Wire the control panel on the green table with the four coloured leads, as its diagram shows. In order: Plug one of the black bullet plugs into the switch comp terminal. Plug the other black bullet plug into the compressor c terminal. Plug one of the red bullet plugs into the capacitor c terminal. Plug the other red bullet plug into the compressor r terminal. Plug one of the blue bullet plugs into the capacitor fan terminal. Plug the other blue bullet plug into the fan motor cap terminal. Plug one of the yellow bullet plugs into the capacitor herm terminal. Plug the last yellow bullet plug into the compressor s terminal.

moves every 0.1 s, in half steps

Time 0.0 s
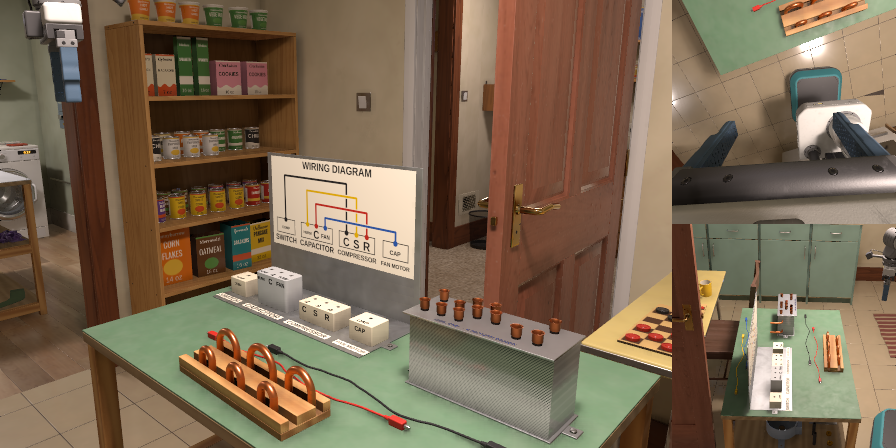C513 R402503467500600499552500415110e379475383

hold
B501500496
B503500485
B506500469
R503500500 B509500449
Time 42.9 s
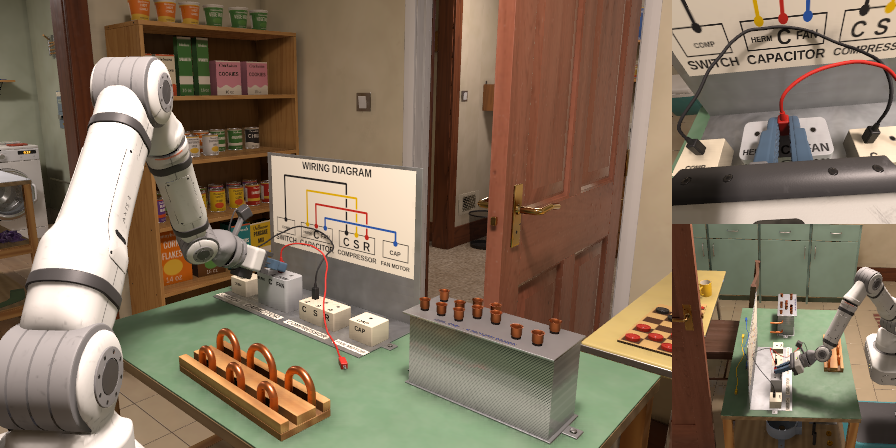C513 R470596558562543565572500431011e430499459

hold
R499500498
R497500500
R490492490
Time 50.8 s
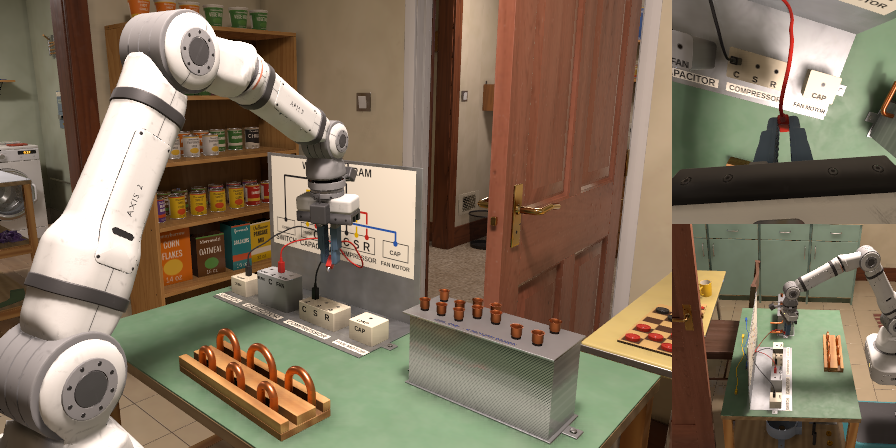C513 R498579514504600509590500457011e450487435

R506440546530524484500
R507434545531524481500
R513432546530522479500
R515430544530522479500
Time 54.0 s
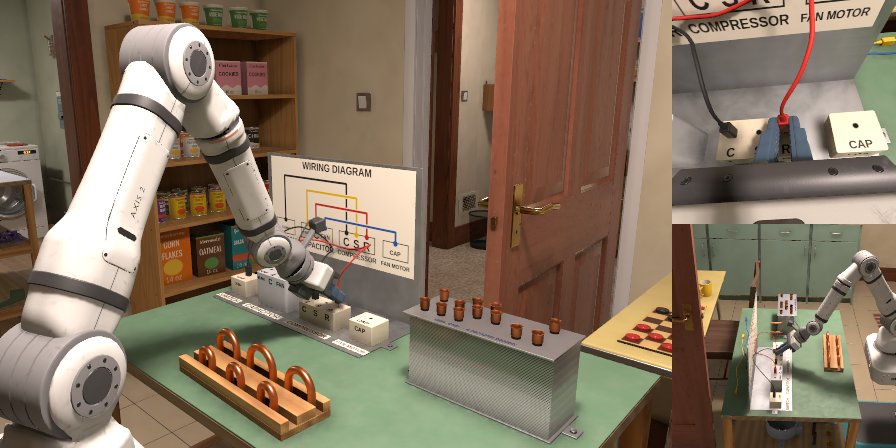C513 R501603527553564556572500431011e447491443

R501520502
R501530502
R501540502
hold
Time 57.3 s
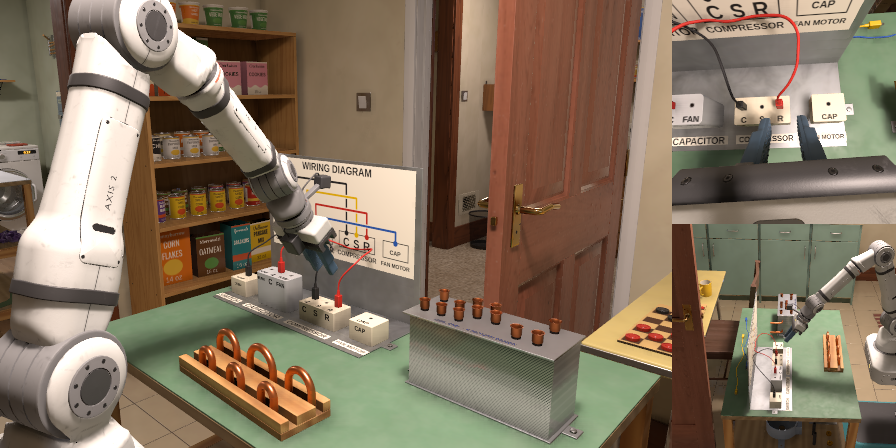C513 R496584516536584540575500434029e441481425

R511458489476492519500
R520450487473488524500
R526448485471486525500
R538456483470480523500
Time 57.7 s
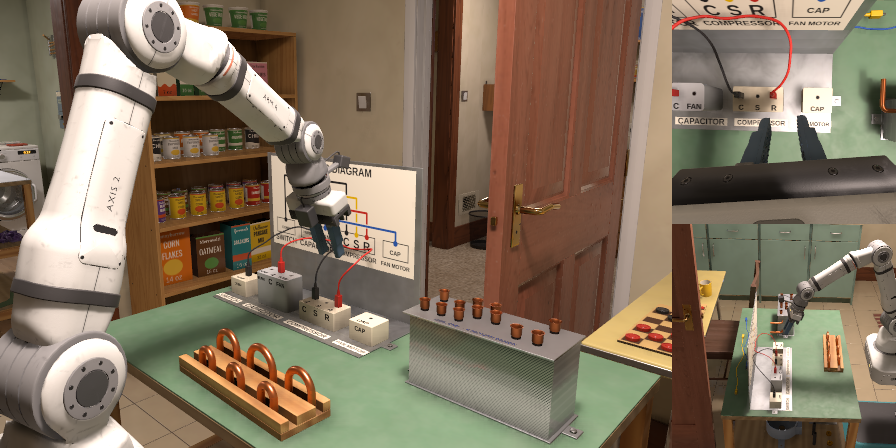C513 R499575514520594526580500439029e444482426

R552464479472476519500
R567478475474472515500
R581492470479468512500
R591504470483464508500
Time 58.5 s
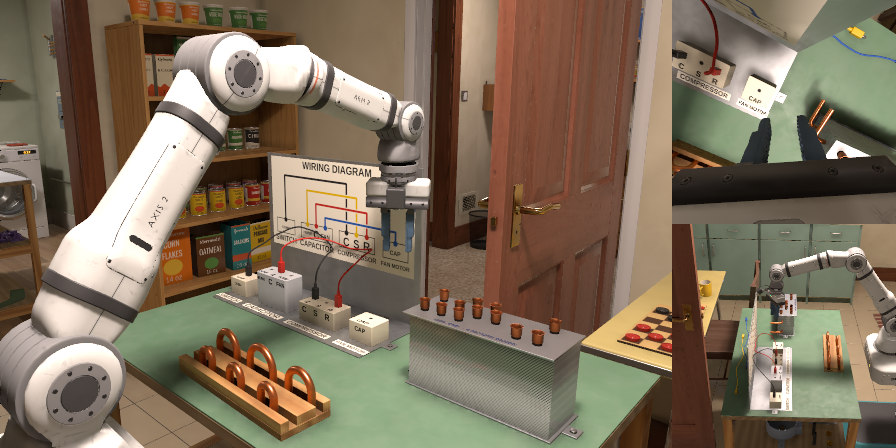C513 R531572504500600503598500481029e468496437

R588514479483464501500
R583512483480464500500
R580512485478466497500
R577514485478466497500
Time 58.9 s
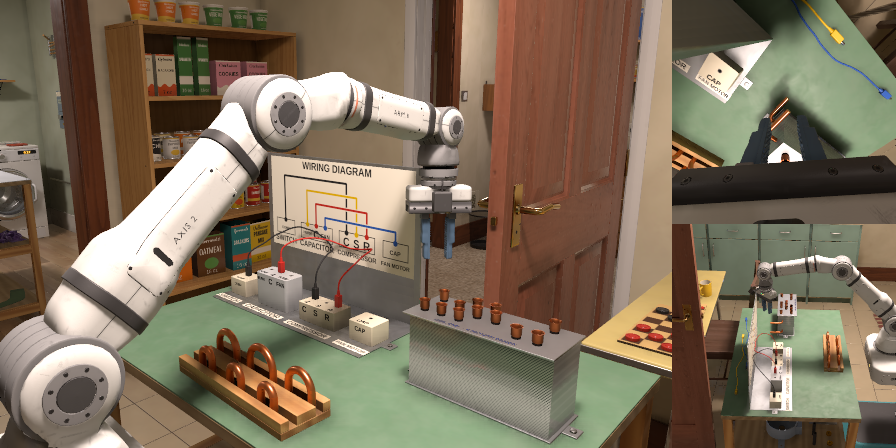C513 R549575501500599490600500506029e480508444

R573514486476466496500
R570518486476466496500
R567522485477466493500
R564526485478466492500
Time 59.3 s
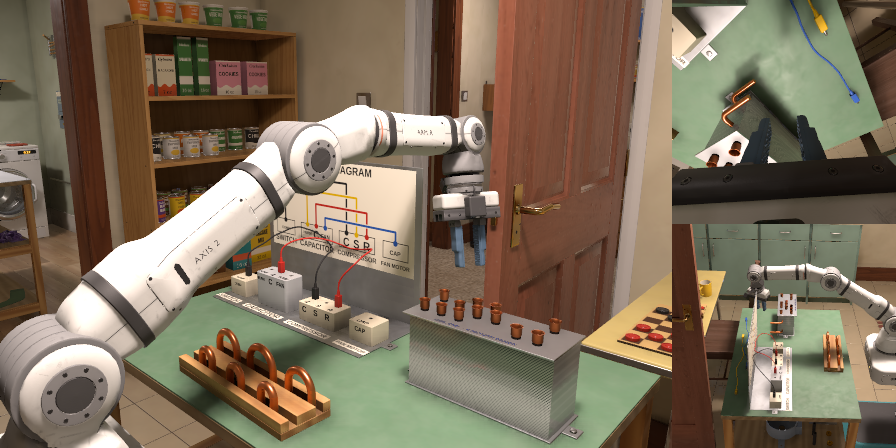C513 R563578498507596475595501530029e490524451

R564530485477466490500
R566536487479466489500
R567540485480466488500
R569538484482466486500
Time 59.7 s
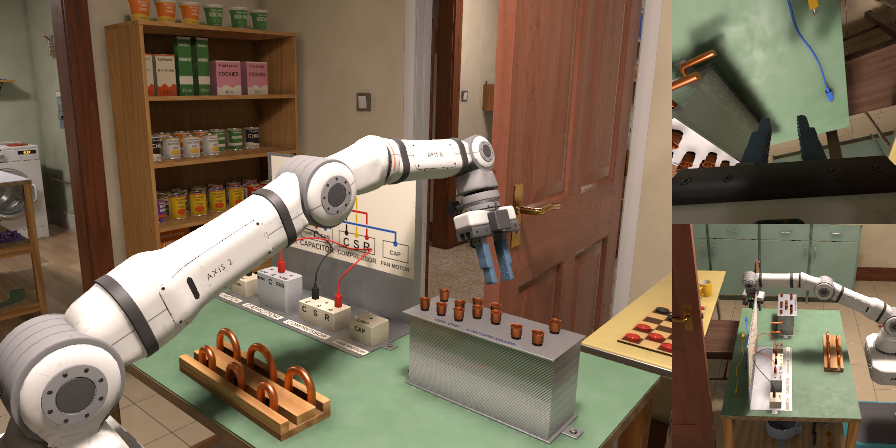C513 R576585496521591464586500551029e494536454

R569540484482466486500
R573542486480466485500
R574542488482466484500
R574542490484466482500
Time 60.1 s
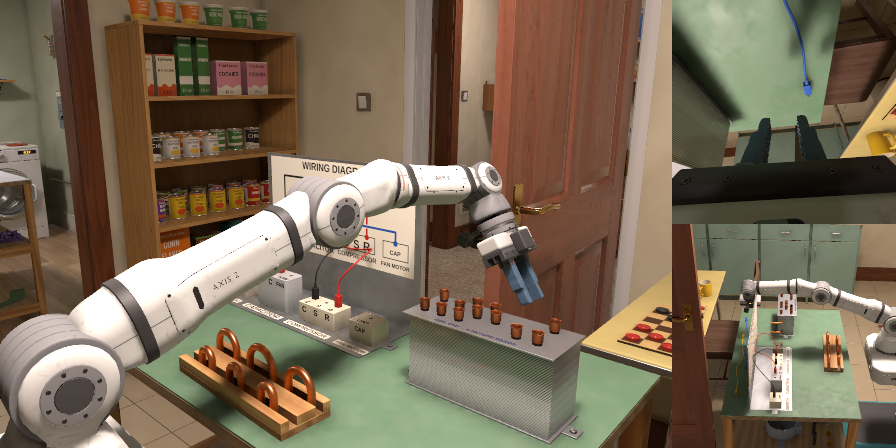C513 R591594493539583460571500570029e498543455

R571542493486466483500
R562538495486468483500
R548532496490472485500
R532524498493478488500
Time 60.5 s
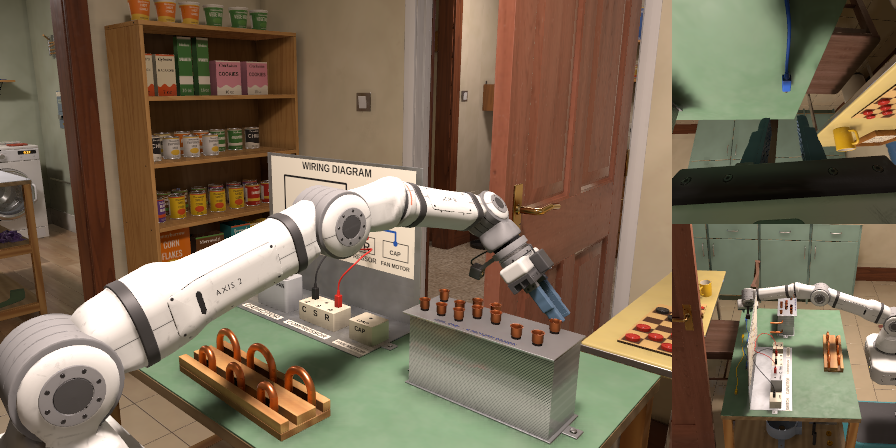C513 R603602491556574463554501584029e499546454

R517516499495484491500
R506510501498490494500
hold
R500498500
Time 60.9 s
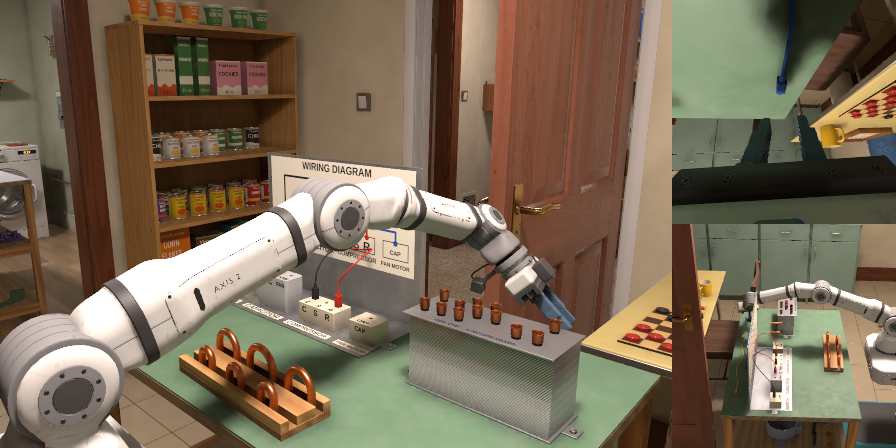C513 R605604491562571466547500588029e499543453

hold
hold
R499508498
R499518498
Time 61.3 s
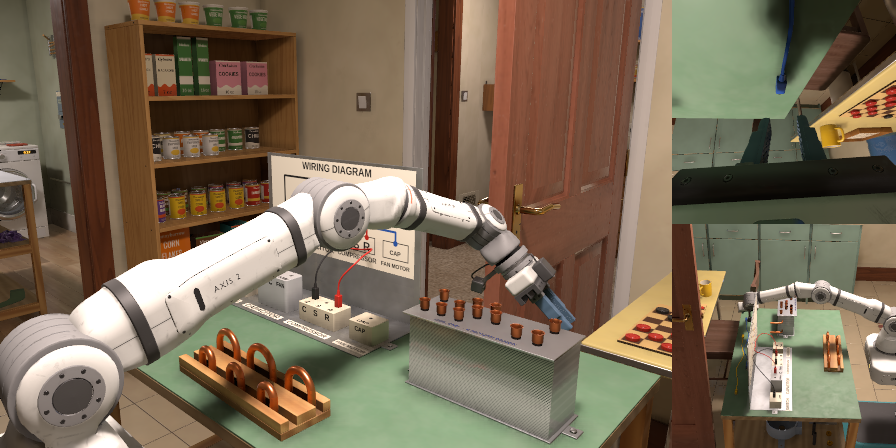C513 R606604491562571466548500588029e499543453

R500534500
R500544500
R500546500
R500540500
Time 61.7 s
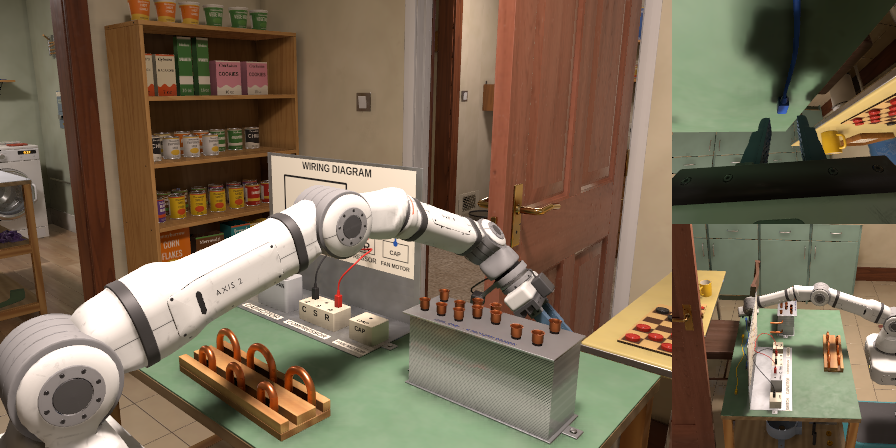C513 R606613491562571466548500588029e500547454

R500528500
R500518500
hold
hold
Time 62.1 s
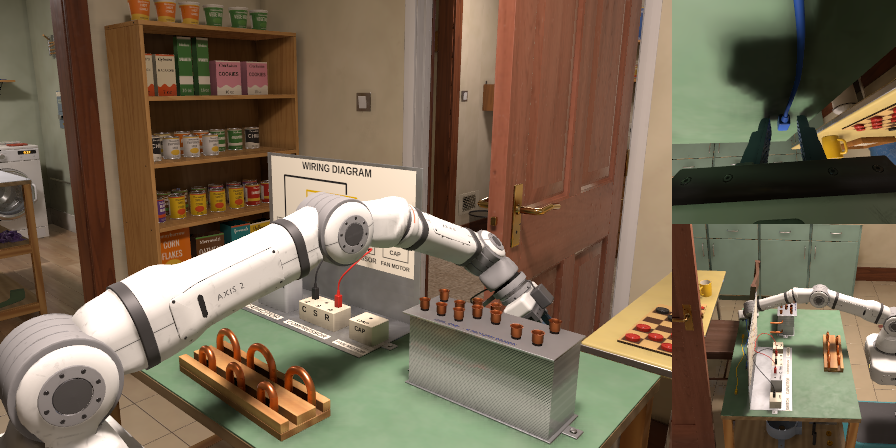C513 R606617491562571466548500588029e500549454

hold
R500500500500500500471
hold
hold
hold
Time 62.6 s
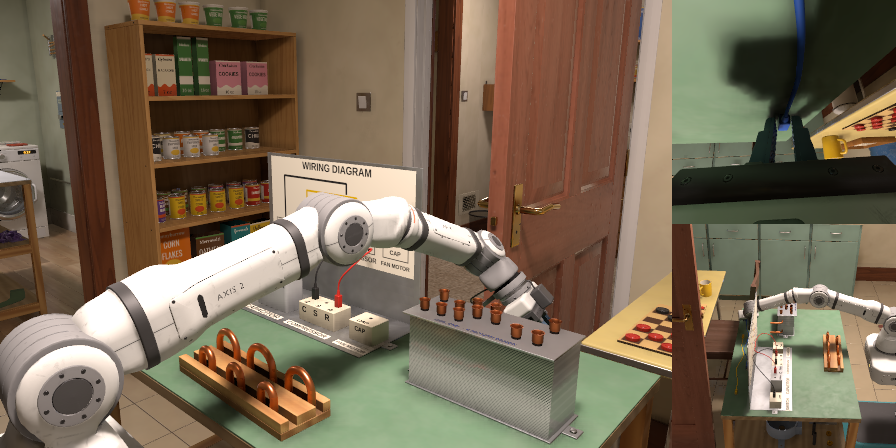C513 R606617491562571466548500588012e500549454

hold
hold
R499490498
R497474500500502500500
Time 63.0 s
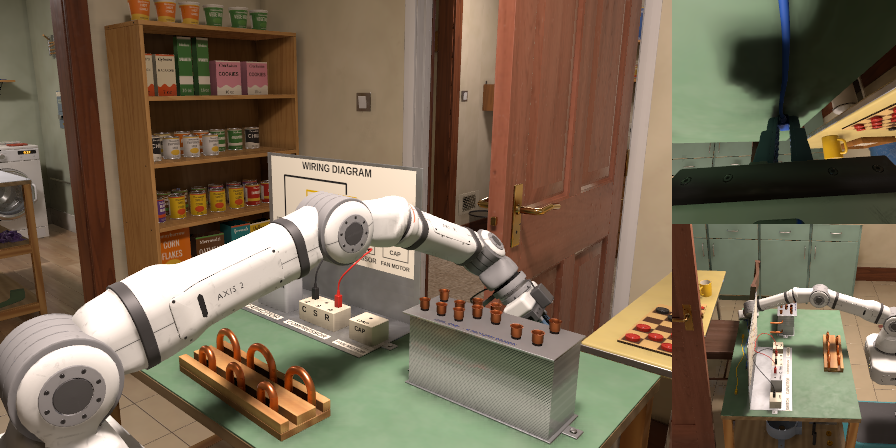C513 R606616491562571466548500588011e500549454

R486450498502504503500
R466428496505508506500
R448410492507514512500
R435402492508518514500
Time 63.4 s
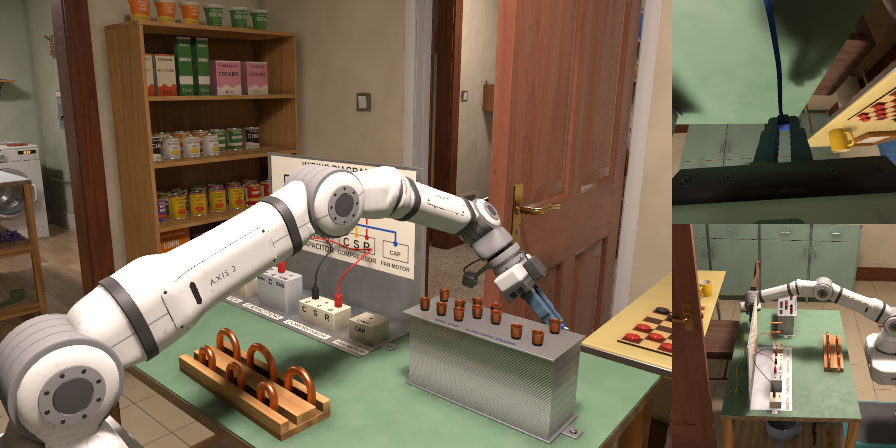C513 R598601490556575465554500584011e497538453

R430402492510518515500
R425402492510518515500
R422404495511518514500
R420408499511518514500
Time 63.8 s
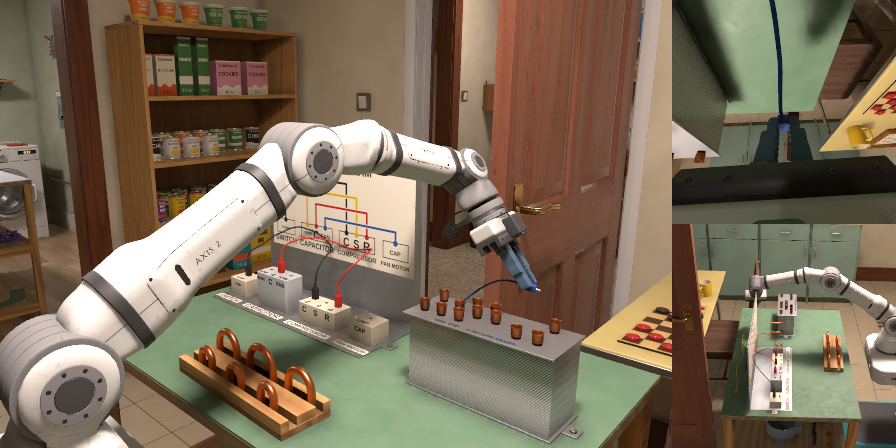C513 R584582489544582465563499577011e490523449

R416410503510516513500
R411414506509516511500
R406420513507516509500
R405422518507516509500
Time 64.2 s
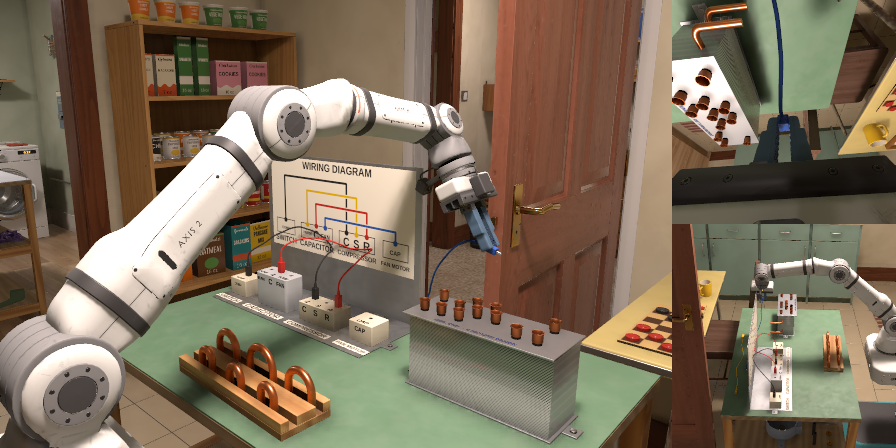C513 R566565491535587466571500570011e480510446

R405424518507514509500
R405424518507514509500
R403424515508514507500
R403424512508516507500
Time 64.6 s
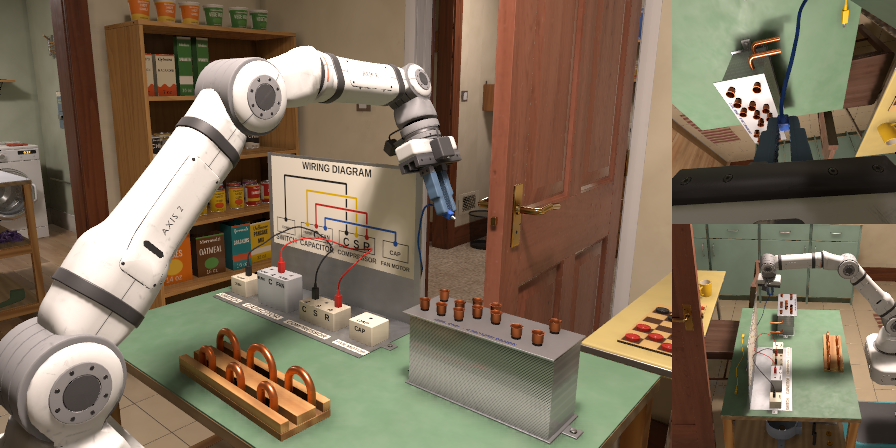C513 R546550494527591467578500563011e471501444

R401430497509518508500
R400440477509520508500
R402452453508522507500
R406464432507524505500
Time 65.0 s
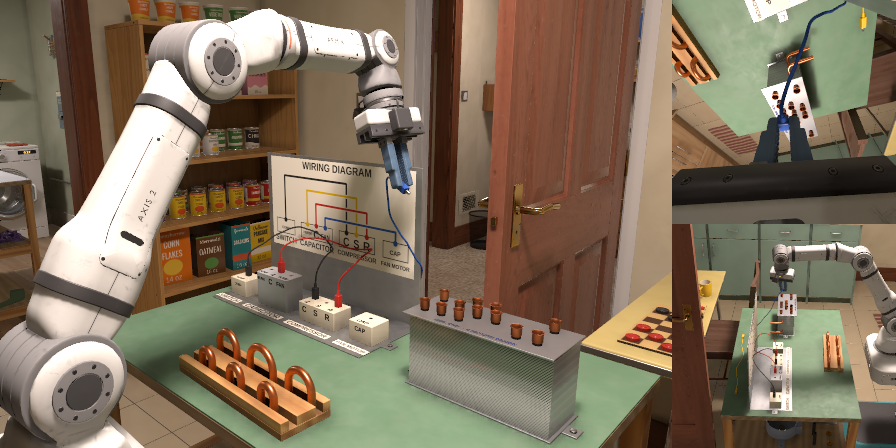C513 R527539488519593469586500551011e459491436

R414474420507526505500
R417480413508526504500
R415484411508526504500
R414488413505526503500
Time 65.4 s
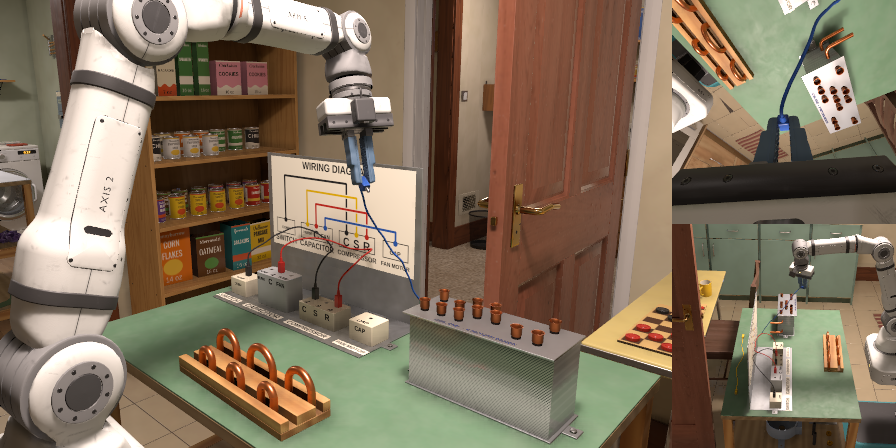C513 R510535470511595472594499535011e445480418

R413490415505526503500
R411494419507526502500
R409496419508526504500
R410498418507524502500
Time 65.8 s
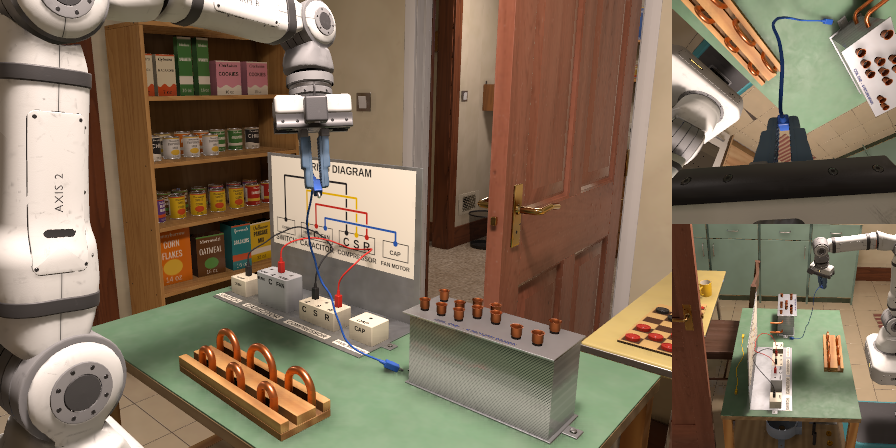C513 R492534454505597475598500518011e430475400

R429500436505518503500
R463500466
R491500492501504502500
hold
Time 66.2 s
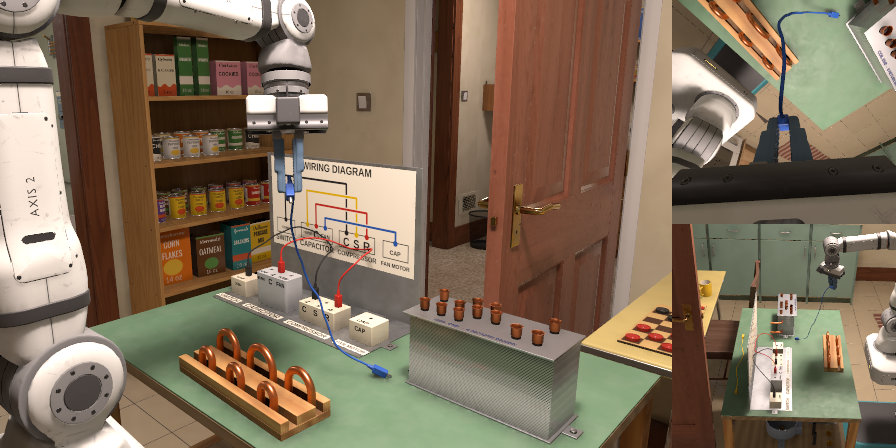C513 R485534448502597477599500512011e422475391

hold
hold
hold
R501500502
hold
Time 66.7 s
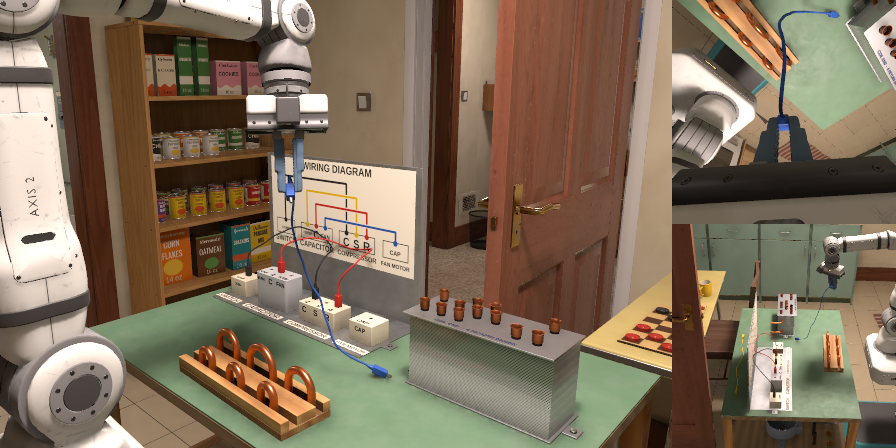C513 R485534447503597477599500512011e422475391

hold
R463502473503510500500
R425504452508520501500
R395508470516526500500
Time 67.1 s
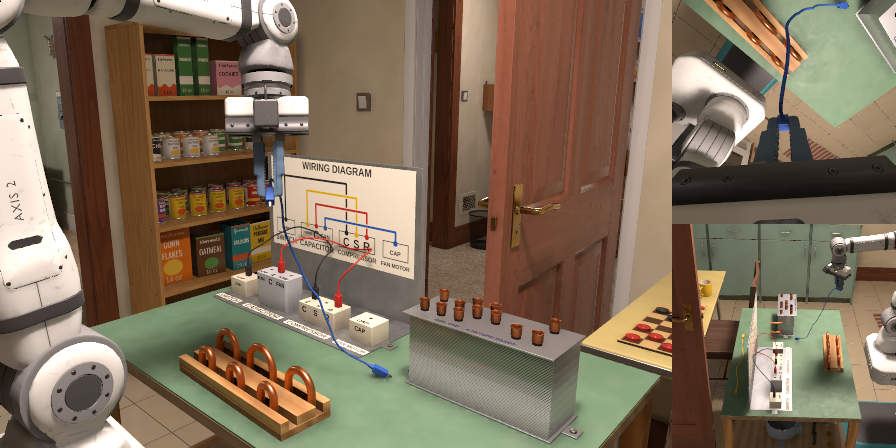C513 R476535441501598481600500503011e417476385

R396514516520526500500
R408520564521522501500
R417518588523520500500
R423516603523518500500
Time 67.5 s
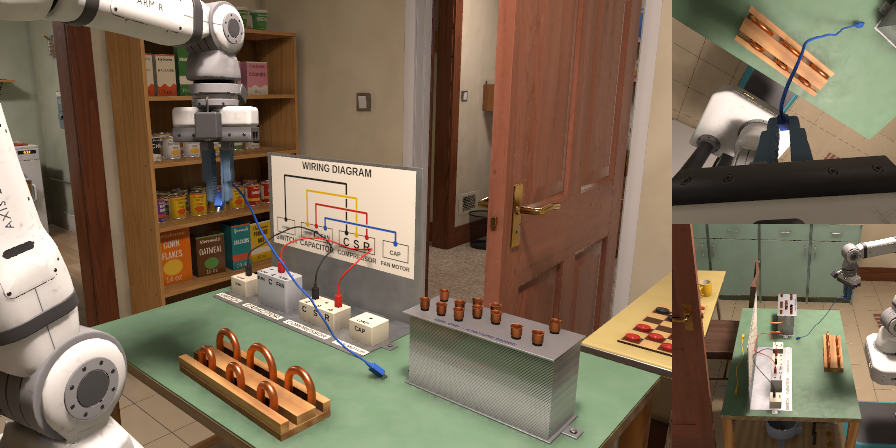C513 R458538453500600495599499488011e414477375

R429516607524516499500
R433518609524516499500
R437518611525518496500
R446522616525518496500
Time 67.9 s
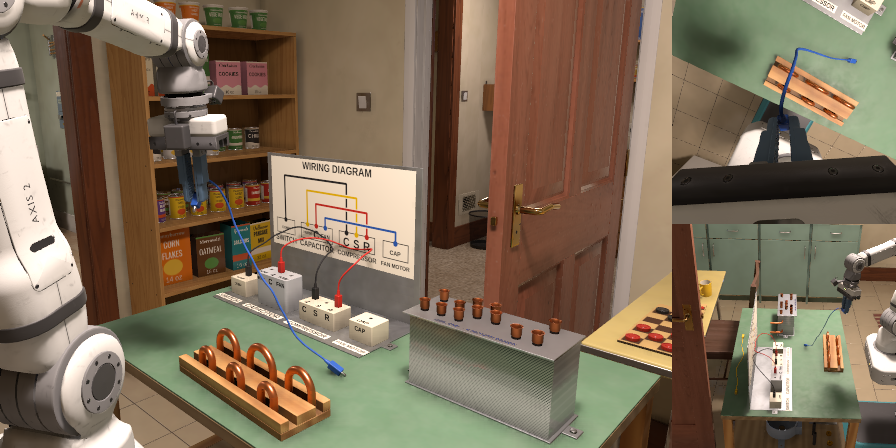C513 R444542474503599510597499476011e420476378

R455526621526518495500
R465528621528518493500
R472530623527518492500
R478534624525518490500
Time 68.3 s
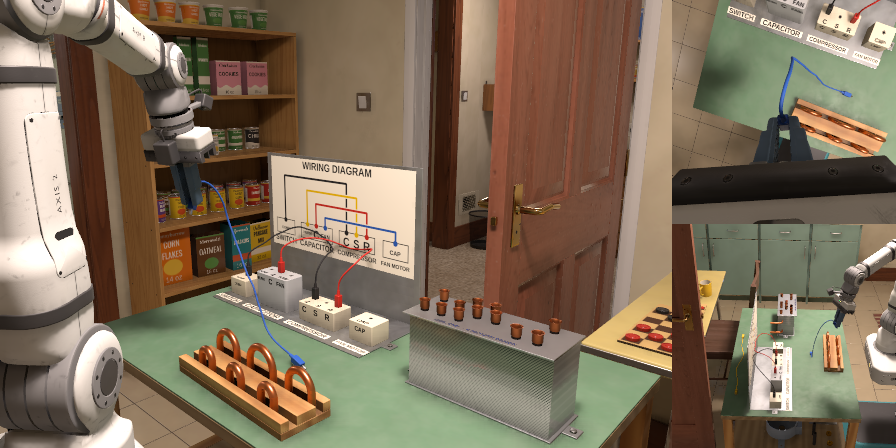C513 R438548498510596526593500464011e424475390

R482536623525518490500
R489538623525518490500
R498542621526518487500
R514550616525518486500
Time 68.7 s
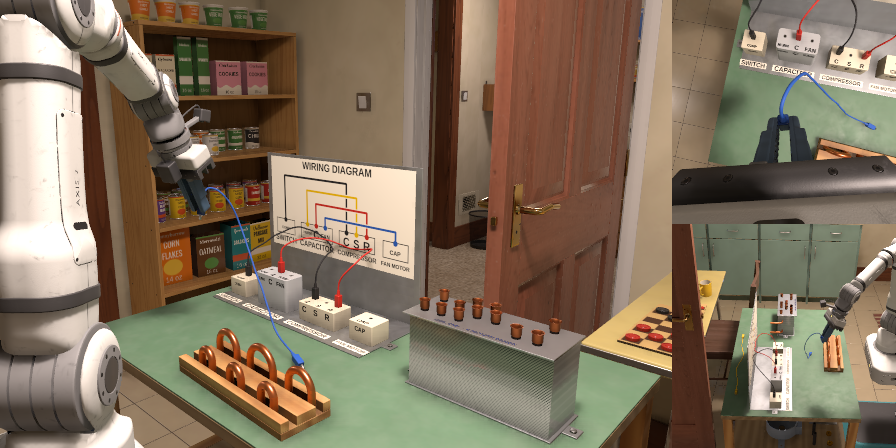C513 R436556521522589539588499452011e425476407

R533556607525518486500
R558558590523518487500
R577562572520518487500
R591564558517516489500
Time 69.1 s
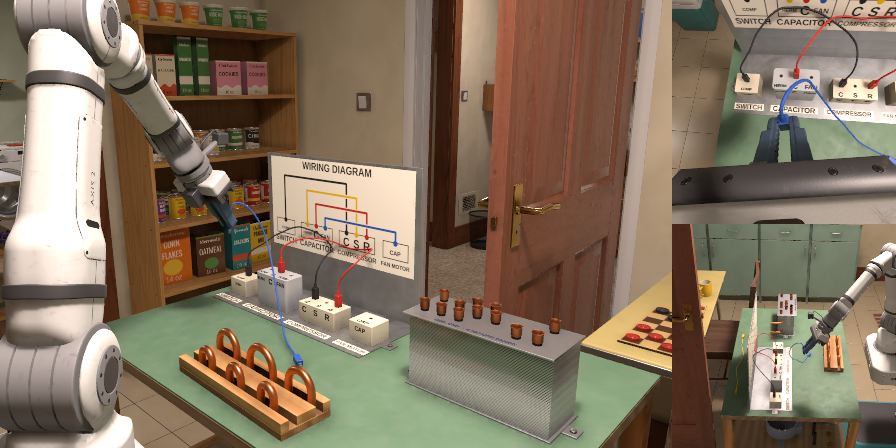C513 R448568538535581547581500441011e425480425

R598564547514514489500
R600562543513512490500
R596560542513512490500
R584556539509510493500
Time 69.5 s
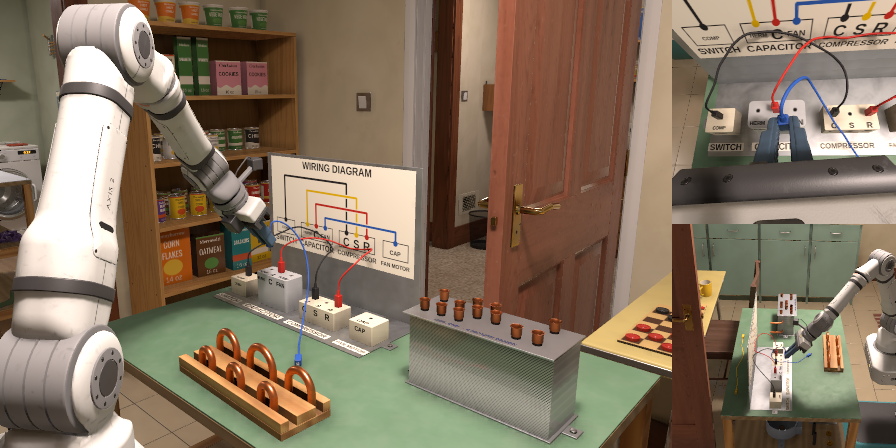C513 R467580547544574550575501434011e430485438

R567550534507508492500
R544542524505506493500
R525532516505506493500
R511516507
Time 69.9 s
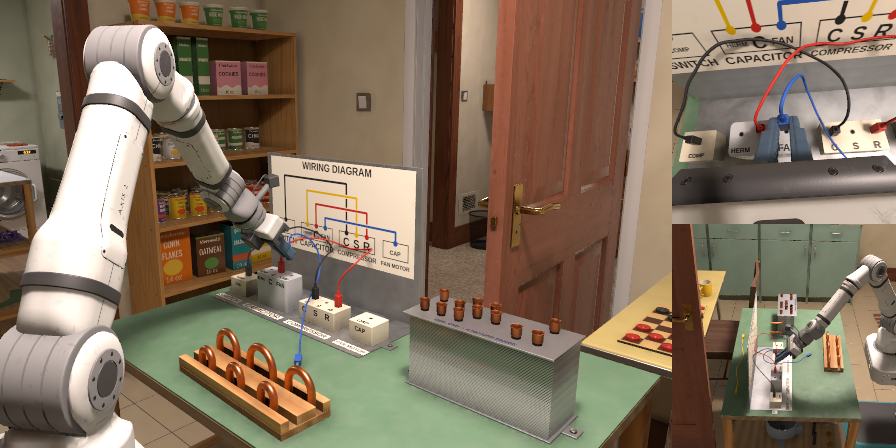C513 R475587551549571551572500431011e434490447

hold
hold
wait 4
R499500498
hold
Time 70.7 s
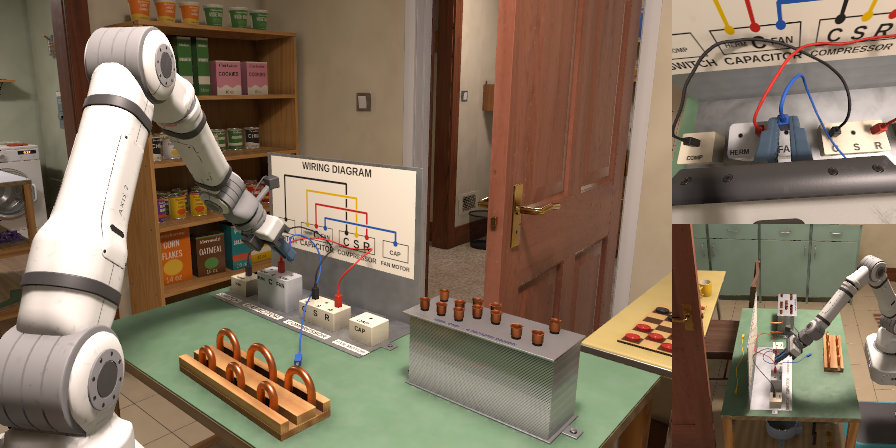C513 R475588551549571551572500431011e434491447

hold
hold
R500514500
R502526499
R502530499
